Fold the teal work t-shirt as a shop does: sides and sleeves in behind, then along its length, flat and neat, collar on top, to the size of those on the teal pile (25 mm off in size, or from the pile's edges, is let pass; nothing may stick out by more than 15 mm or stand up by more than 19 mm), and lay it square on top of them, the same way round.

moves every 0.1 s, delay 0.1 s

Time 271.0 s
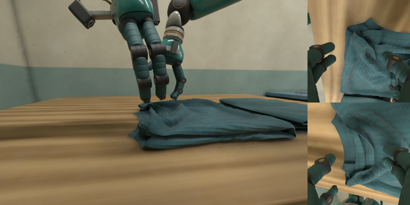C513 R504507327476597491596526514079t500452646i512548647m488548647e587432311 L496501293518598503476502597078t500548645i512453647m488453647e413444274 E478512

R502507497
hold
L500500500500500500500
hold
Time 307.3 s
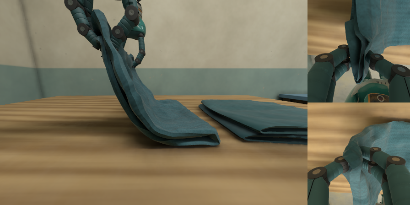C513 R478482348491600499600509502004t500486645i512507646m488505647e551425316 L479482292492600500600508502003t500516645i512495647m488495647e413435270 E478512

R499482500500500504500 L500481501500500504500e509481494
R499484500500500504500 L499483500500500504500e508487496
R499485500500500503500 L499484500500500503500
R499485500500500503500 L499485500500500503500
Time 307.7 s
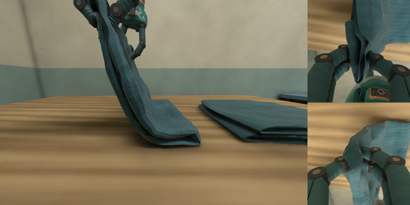C513 R478475347485599499599515502004t500486645i512507646m488505647e553423315 L478474292486599500599514502003t500515645i512495647m488495647e417427268 E478512

R498486500500500503500 L499486499500500503500
R499488500500500502500 L499488500500500503500
R499490500500500502500 L499489500500500502500
R498491501500500502500 L499491500500500502500
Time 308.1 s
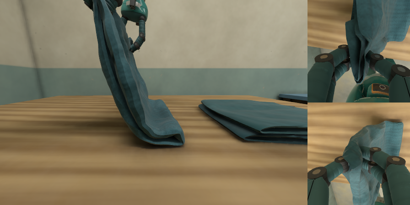C513 R477468347481598499598519502004t500486645i512507646m488505647e554421314 L478468292481598500598519502003t500515645i512495647m488495647e420423267 E478512

R499492501 L499493500500500502500
R499496500500500501500 L499496500
hold
R500500500
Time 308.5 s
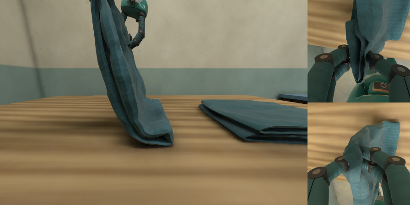C513 R477465348479598499598521502004t500486645i512507646m488505647e554421314 L477465292479598500598521502003t500515645i512495647m488495647e421422267 E478512

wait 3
R500499499 L500499500
R500494499e501501503 L501495500e501501503
R500486499501500500500e501501506 L501487499e501499505
R501478500e501498506 L501479499e502494505
R501473500e498494505 L500473499e503489503
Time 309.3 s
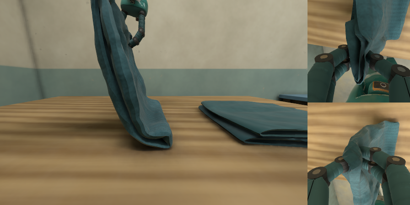C513 R477464347479598500598521503004t500486645i512507646m488505647e555423315 L478465292479598500598521502003t500515645i512495647m488495647e422424267 E478512

R500470500e496490503 L500471499501500501500e504484500
R499474499e497488501 L500475499e503480498
R500477500e498486500 L500478500e502478496
R500479500500500500500e498486499 L500479500e501478495
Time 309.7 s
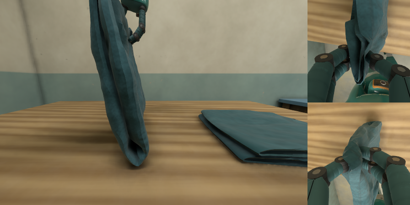C513 R477462346479598500598521503004t500486645i512507646m488505647e554429315 L478463290478598501598522502003t500515645i512495647m488495647e424427266 E478512

R499482501e498487499 L500481500e501480495
R500489501e498490499 L500487501499500499500e500483496
R499499502e496499502 L500497502
R499504502499500500500e497506503 L499502502
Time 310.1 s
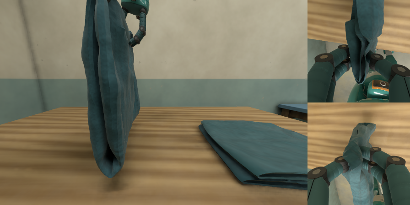C513 R478466344479598500598521503004t500486645i512507646m488505647e553435313 L479466289479598500598521502003t500515645i512495647m488495647e425429263 E478512

hold
L500498500500500500500
hold
hold
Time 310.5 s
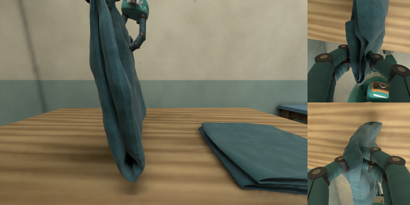C513 R478468345479598499598521502004t500486645i512507646m488505647e552438314 L478468290479598499598521502003t500515645i512495647m488495647e424430263 E478512

hold
hold
hold
hold
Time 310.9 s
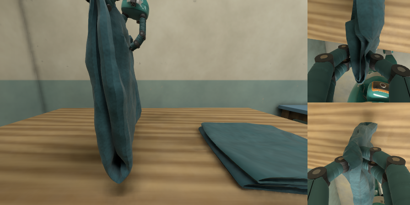C513 R478468345479598499598521502004t500486645i512507646m488505647e552438314 L478468290479598499598521502003t500515645i512495647m488495647e424430263 E478512

hold
hold
hold
hold
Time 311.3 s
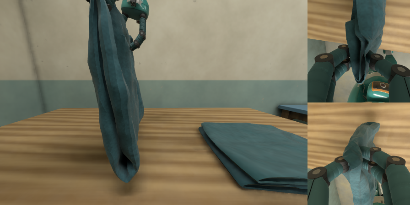C513 R478468345479598499598521502004t500486645i512507646m488505647e552438314 L478468290479598499598521502003t500515645i512495647m488495647e424430263 E478512

hold
R501503500 L500503500
R502508500 L501507500500500501500e500498499
R503511500500501501500 L501510500e500496498
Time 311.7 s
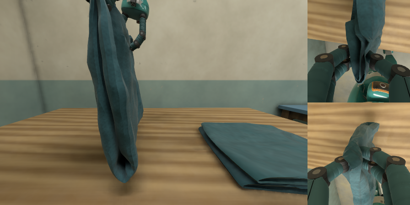C513 R478468345479598499598521502004t500486645i512507646m488505647e553438314 L478468290479598499598521502003t500515645i512495647m488495647e424431263 E478512

R503512500500501502500 L501511499500500501500e499497498
R504514500500500502500 L501513499500500501500e499499499
R503513500 L501513500500500502500e501498499
R503512500501500501500 L501511500e502497499
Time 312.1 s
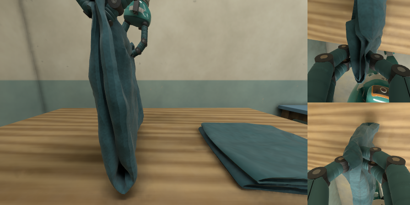C513 R479474345477597499597523502004t500486645i512507646m488505647e557441315 L479474289477597499597523502003t500515645i512495647m488495647e424430262 E478512

R502510500 L500509500e501496498
R501504499500500501500
L500501500
hold
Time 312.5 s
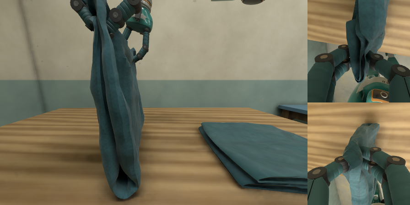C513 R480478345476597500597524502004t500486645i512507646m488505647e560443316 L479477290476597499597524502003t500515645i512495647m488495647e425428262 E478512

hold
hold
hold
B499498500
B498494500
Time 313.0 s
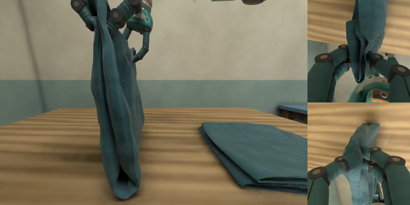C513 R480478345476597500597524502004t500486645i512507646m488505647e560443316 L479477290476597499597524502003t500515645i512495647m488495647e425428262 E478512

B496490500
B495486500
B494482501
B492479501
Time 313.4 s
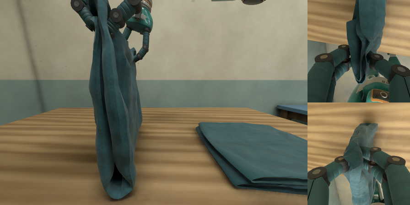C513 R480478345476597500597524502004t500486645i512507646m488505647e560443316 L479477290476597499597524502003t500515645i512495647m488495647e425428262 E478512

B491476501
B490473501
B489470501
B488468501
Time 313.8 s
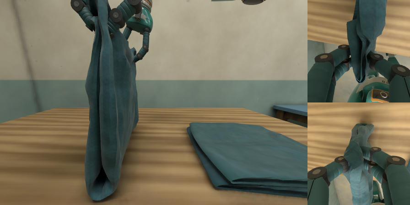C513 R480478345476597500597524502004t500486645i512507646m488505647e560443316 L479477290476597499597524502003t500515645i512495647m488495647e425428262 E478512

B488466501
B487464501
B487463501
B486462501
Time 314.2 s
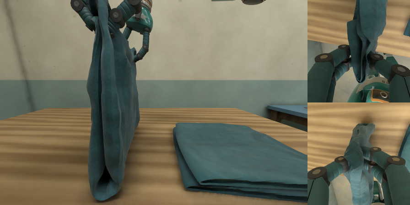C513 R480478345476597500597524502004t500486645i512507646m488505647e560443316 L479477290476597499597524502003t500515645i512495647m488495647e425428262 E478512

B486462501
B486463501
B486463501
B487463501
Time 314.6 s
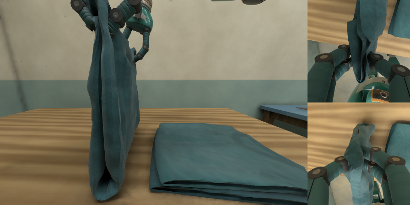C513 R480478345476597500597524502004t500486645i512507646m488505647e560443316 L479477290476597499597524502003t500515645i512495647m488495647e425428262 E478512

B488465501
B488467501
B488469501
B489471501
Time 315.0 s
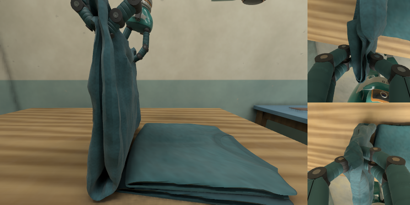C513 R480478345476597500597524502004t500486645i512507646m488505647e561443316 L479477290476597499597524502003t500515645i512495647m488495647e426428262 E478512

B491474501
B492477500
B493480500
R499500500 B494483500
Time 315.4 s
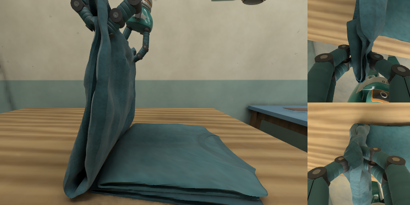C513 R480478345475597500597525502004t500486645i512507646m488505647e559443316 L479477290476597499597524502003t500515645i512495647m488495647e424428262 E478512

B495487501
B497492501
B498496500
hold
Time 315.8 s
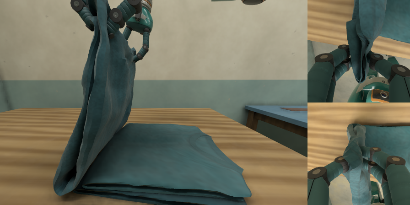C513 R480478345475597500597525502004t500486645i512507646m488505647e559443316 L479477290476597499597524502003t500515645i512495647m488495647e424428262 E478512

hold
hold
hold
hold
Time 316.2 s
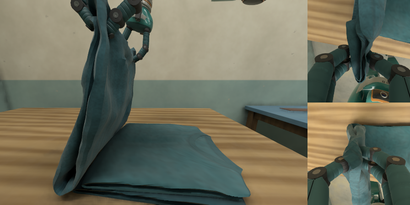C513 R480478345476597500597524502004t500486645i512507646m488505647e560443316 L479477290476597499597524502003t500515645i512495647m488495647e425428262 E478512

E507508
E528530
E552555
E565569
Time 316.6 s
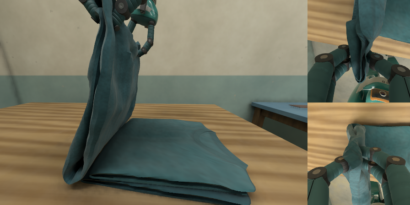C516 R488476346476597501597524496004t500486645i512507646m488505647e565441312 L483475291476597501597524496003t500515645i512495647m488495647e427426266 E482516

E557560
hold
hold
hold
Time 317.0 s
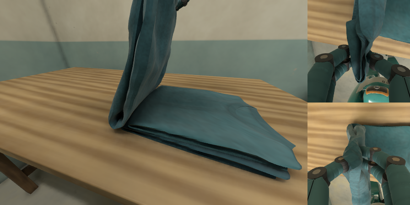C529 R514470347476597506594524476004t500486645i512507646m488505647e583435297 L498469294477597506594524475003t500515645i512495647m488495647e438420282 E494529

hold
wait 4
B499498500
B497493500
B493484500
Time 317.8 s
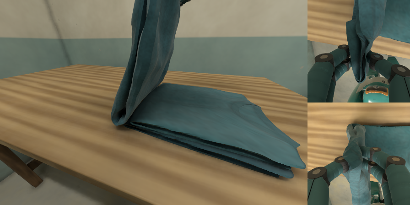C530 R517469346477597507593524474004t500486645i512507646m488505647e585434295 L500468294477597506593524474003t500515645i512495647m488495647e440419283 E495530

B490477500
B488472500
B488471500
B489474500
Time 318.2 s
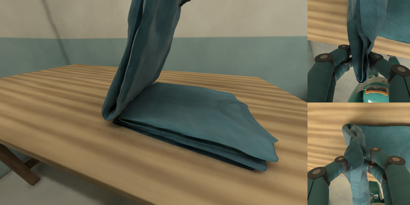C530 R517469346477597507593524474004t500486645i512507646m488505647e586434295 L500468294477597506593524474003t500515645i512495647m488495647e441419283 E495530

B491480500
B495488500
hold
hold
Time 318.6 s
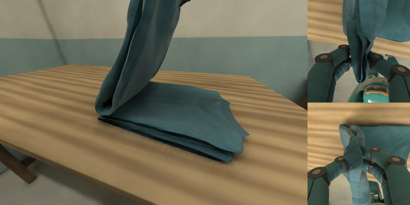C530 R517469346476597507593525474004t500486645i512507646m488505647e584434295 L500468294477597506593524474003t500515645i512495647m488495647e439419283 E495530

hold
hold
hold
hold
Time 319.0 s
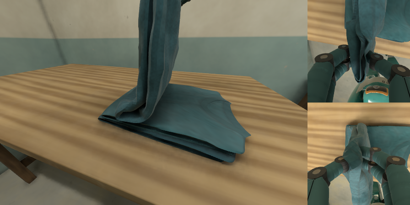C530 R517469346477597507593524474004t500486645i512507646m488505647e584434295 L500468294477597506593524474003t500515645i512495647m488495647e440419283 E495530

hold
hold
hold
hold
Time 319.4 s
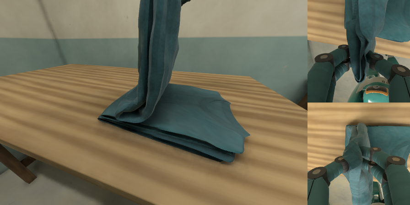C530 R517469346477597507593524474004t500486645i512507646m488505647e584434295 L500468294477597506593524474003t500515645i512495647m488495647e440419283 E495530

hold
hold
hold
hold
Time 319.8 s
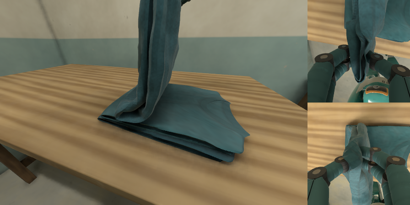C530 R517469346477597507593524474004t500486645i512507646m488505647e584434295 L500468294477597506593524474003t500515645i512495647m488495647e440419283 E495530

hold
hold
hold
hold
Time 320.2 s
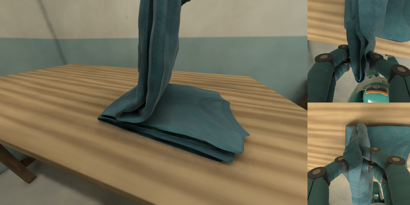C530 R517469346477597507593524474004t500486645i512507646m488505647e584434295 L500468294477597506593524474003t500515645i512495647m488495647e440419283 E495530

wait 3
R498499501 L498499501
R496498502 L495498502e496493496
R493498502 L493497502e494490494
R492497502500499500500 L492496502501499500500e494490494
R491496503501499501500 L491495503501499501500e493491494
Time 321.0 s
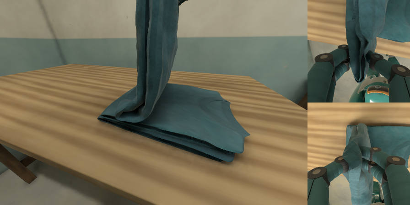C530 R515468347477597507593524474004t500486645i512507646m488505647e583434296 L498467294477597506593524474003t500515645i512495647m488495647e438417282 E495530

R490495503501499501500 L490494504e493491494
R490495504501499501500 L489494504501499501500e492490493
R489493504 L488493504501499501500e492489492
R488493504500500502500 L488492504501500501500e493488491
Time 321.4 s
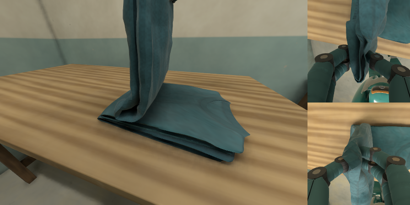C530 R511467348476597507593525475003t500486645i512507646m488505647e578433297 L494466296476597507593525475003t500515645i512495647m488495647e435413279 E495530

R488491504500500502500 L488491504501500502500e494487490
R489489504501500503500 L487488504501500503500e495489491
R489488503502500503500 L488487504500500503500
R489487503502500503500 L488487503501500503500
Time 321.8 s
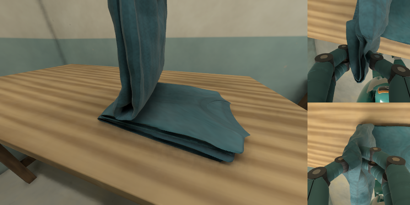C530 R506463350472596508593529476003t500486645i512507646m488505647e573432298 L488461298473596509593529476003t500515645i512495647m488495647e432408275 E495530

R488487503501500503500 L488487503501499503500
R488491503501500504500 L488489503501500504500
R488494504501500504500 L488492504501500504500
R487496504501500503500 L487495504501500503500
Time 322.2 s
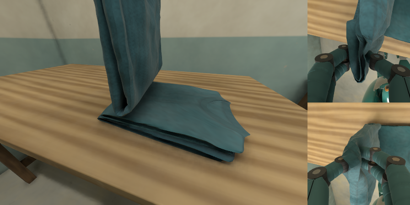C530 R500458352468594510591534476003t500486645i512507646m488505647e570430298 L483456299468594509591533476003t500515645i512495647m488495647e430406273 E495530

R486497504501500503500 L486497504501500503500
R487498504 L486498504501500503500
R488499504501500502500 L487498504501500503500
R488499504501500503500 L487499504e494496495
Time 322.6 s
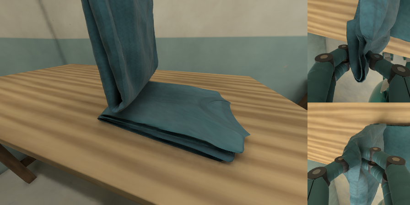C530 R494456353464593510590538477003t500486645i512507646m488505647e565430298 L477454301464593511590538477003t500515645i512495647m488495647e427406272 E495530

R489499503 L488499503500500502500e495494494
R490499503501500502500 L490499503501500502500e496494494
R491499503 L491499503501500502500e497494494
R493501503 L492500502
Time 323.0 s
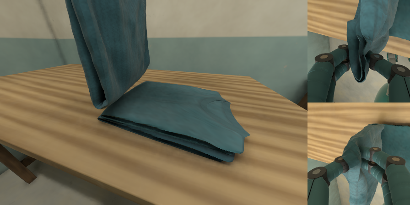C530 R489456355461591512588541477003t500486645i512507646m488505647e561430299 L471454303461591512588541477003t500515645i512495647m488495647e425404270 E495530

R494500502500500501500 L494499502500500501500
hold
hold
hold
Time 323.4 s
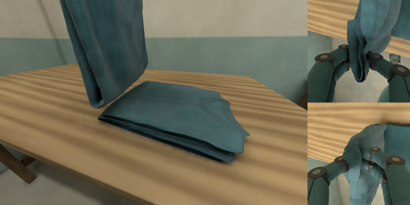C530 R487456356460591512588542477003t500486645i512507646m488505647e559431299 L469454304459591512588542477003t500515645i512495647m488495647e423403269 E495530

hold
hold
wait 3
R502502499 L501503499
R504506498 L503507498
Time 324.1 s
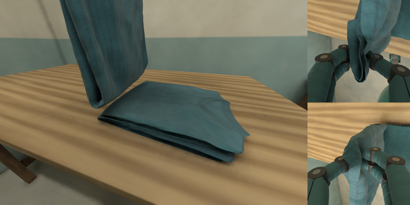C530 R487456356460591512588542477003t500486645i512507646m488505647e559431299 L469454304459591512588542478003t500515645i512495647m488495647e423403269 E495530

R506508498 L505509498
R507508498 L507510498
R508509497 L508510497
R509510497 L508510496
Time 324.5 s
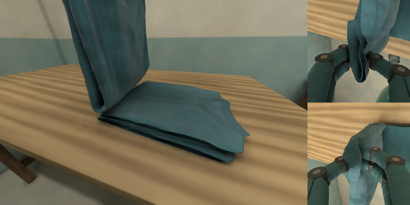C530 R490460355460591512588542477003t500486645i512507646m488505647e563432299 L471458303459591512588542477003t500515645i512495647m488495647e425404271 E495530

R510510497501500501500 L510510496
R511510496 L511511496
R513511496 L512511496501500500500
R513510496 L513511496501500501500
